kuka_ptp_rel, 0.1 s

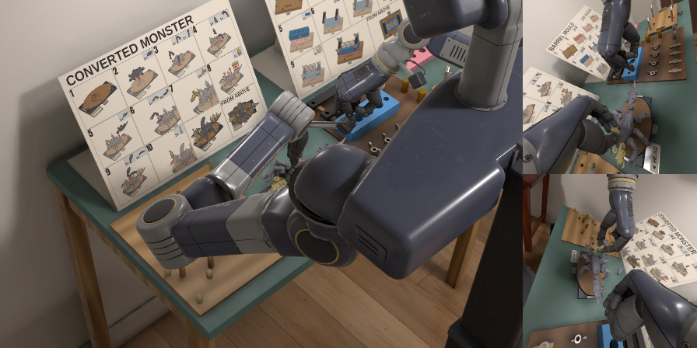R joints 78 53 -88 101 78 -70 -42, 427 -229 115, -1 0 -100, 50 86 0, 0, tips 21 44 80, 18 47 124, 6 43 74, -10 40 66, -22 39 59. L joints 20 59 -90 98 39 -64 35, 433 -67 116, 0 3 -100, -69 72 2, 6, tips 15 -35 124, 24 -57 125, 6 -55 126, -10 -41 59, -21 -41 54. Torso joints 649. Base. Camera -402 787 1345, 50 -46 -73, -66 -75 1

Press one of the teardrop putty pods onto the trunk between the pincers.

R: PTP_REL {A1 -0.04, A2 0.11, A3 0.14, A4 0.01, A5 0.14, A6 -0.10, A7 0.03}
L: PTP_REL {A1 -0.07, A2 -0.50, A3 -0.46, A4 -0.68, A5 -0.54, A6 0.74, A7 -0.03}
L: GRIP(0.0)
SET_torso({t1 -1.0})
